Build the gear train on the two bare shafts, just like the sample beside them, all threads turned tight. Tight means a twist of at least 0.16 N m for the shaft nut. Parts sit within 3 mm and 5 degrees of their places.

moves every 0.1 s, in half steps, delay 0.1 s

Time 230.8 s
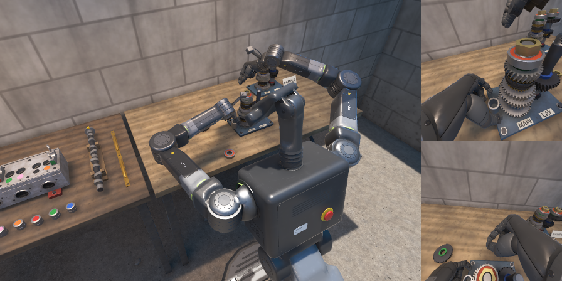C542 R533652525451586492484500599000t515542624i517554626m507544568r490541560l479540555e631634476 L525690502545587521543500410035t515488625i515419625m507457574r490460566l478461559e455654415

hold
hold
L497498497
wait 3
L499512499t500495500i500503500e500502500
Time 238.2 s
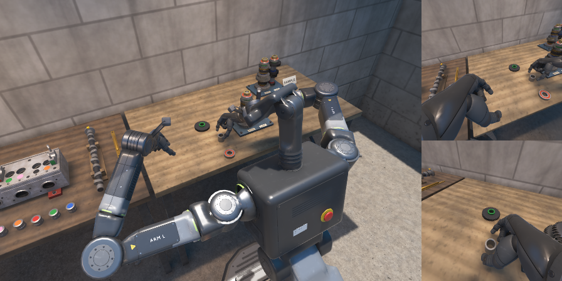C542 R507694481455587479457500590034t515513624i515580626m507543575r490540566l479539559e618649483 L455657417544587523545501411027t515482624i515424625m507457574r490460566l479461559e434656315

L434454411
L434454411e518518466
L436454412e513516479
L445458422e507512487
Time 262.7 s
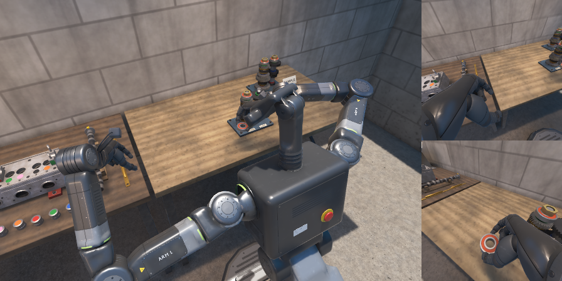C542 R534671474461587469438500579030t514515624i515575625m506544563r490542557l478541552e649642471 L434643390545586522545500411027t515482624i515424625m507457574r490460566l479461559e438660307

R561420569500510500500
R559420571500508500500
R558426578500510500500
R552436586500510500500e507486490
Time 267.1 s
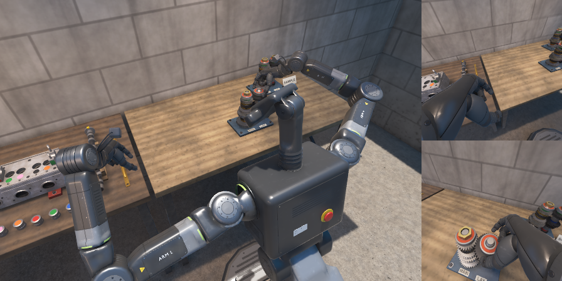C542 R555659518455587478456500590044t515506624i515586626m506544572r490540563l478540557e652644469 L434643390545587522545500411027t515482624i515424625m507457574r490460566l479461559e438660307

R547452505506498489500l500500502e506474489
R520448478512494478500r500500502e492466497
R483456447518490469500r500500501e469456508
R459462431521488464500e456450512
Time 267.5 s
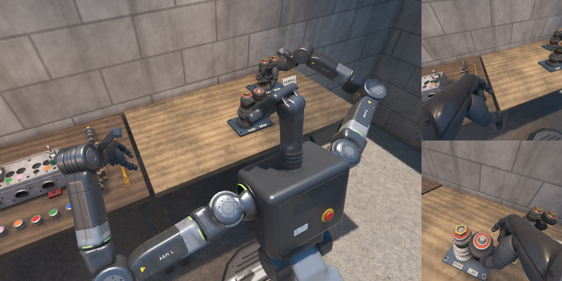C542 R559651515467593483453500588043t515507624i515586626m506544574r490540566l478540559e651638468 L434643390545587522545500411027t515482624i515424625m507457574r490460566l479461559e438659307

R454468425521488464500e450442509
R452470424521490464500
R458472430521490467500
R465476440518492472500
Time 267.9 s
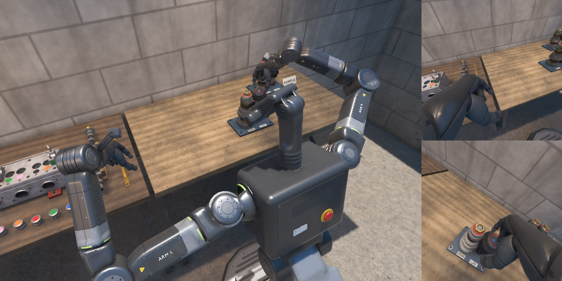C542 R551645502491599495447500585043t515507624i515586626m506544574r490540566l478540559e641627470 L434643390545586522545500411027t515482624i515424625m507457574r490460566l479461559e438660307

R476482457513494482500
R488490478
R499496493501498499500
hold
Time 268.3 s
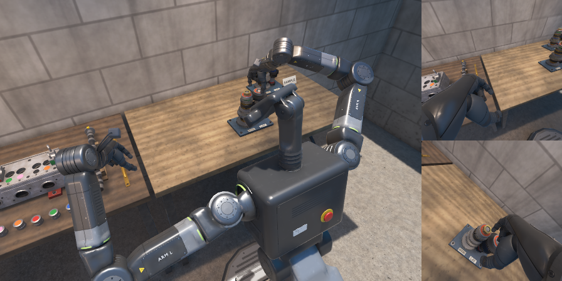C542 R547643497500600500445500584043t515507624i515586626m506544574r490540566l478540559e636622470 L434643390545586522545500411027t515482624i515424625m507457574r490460566l479461559e438660307

hold
R503498500500500500500
B502495502
B505485505
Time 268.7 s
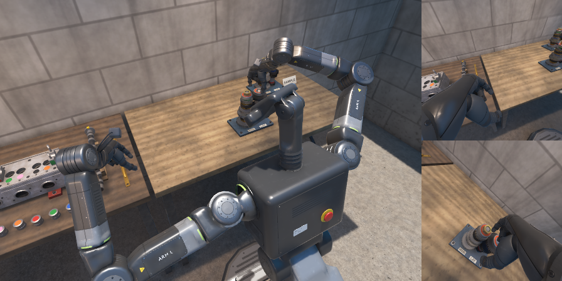C542 R547643497500600500445500583043t515507624i515586626m506544574r490540566l478540559e636622471 L434644390545586522545500411027t515482624i515424625m507457574r490460566l479461559e439660308

B508473509
B511463512
B514455514
B517447517
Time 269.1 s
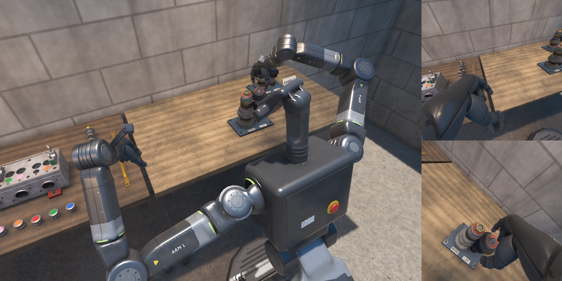C542 R554643507500600500442500581043t515507624i515586626m506544574r490540566l478540559e644623483 L445643397544587524548500412027t515482624i515424625m507457574r490460566l479461559e451659314

B519442519
B521438521
B522436521
B521435521
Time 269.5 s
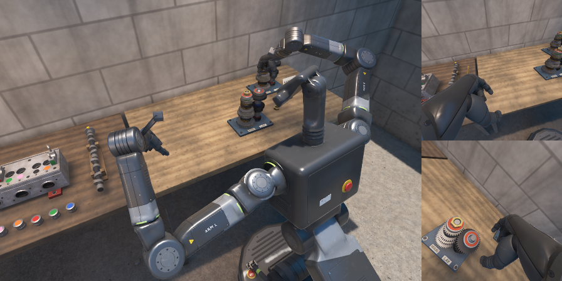C542 R564643525500600500437500578043t515507624i515586626m506544574r490540566l478540559e655622507 L461643409543587526553500415027t515482624i515424625m507457574r490460566l479461559e473660327

B521436521
B519441520
B518446518
B515453516
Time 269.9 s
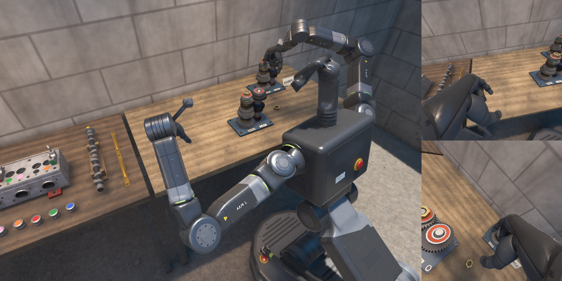C542 R574644545500600500433500574043t515507624i515586626m506544574r490540566l478540559e664622531 L478643422541587529558500418027t515482624i515424625m507457574r490460566l479461559e494660340

B513461513
B509471510
B506481506
hold
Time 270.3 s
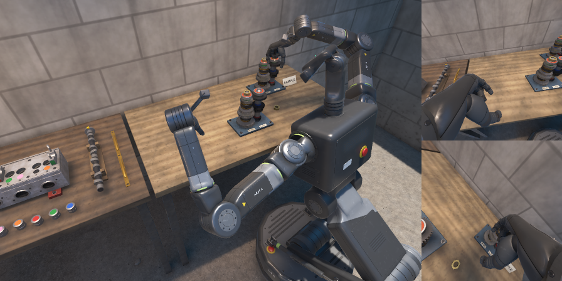C542 R578644555500600500431500572043t515507624i515586626m506544574r490540566l478540559e669622544 L486643430540587530560500420027t515482624i515424625m507457574r490460566l479461559e505660348

hold
hold
hold
hold
